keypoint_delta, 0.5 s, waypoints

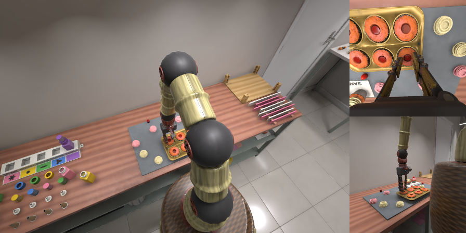R -36 968 529, 0 100 0, -92 0 -39, 32. Camera 1044, 0 80 59, 100 0 0

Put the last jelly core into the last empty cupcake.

R375493634
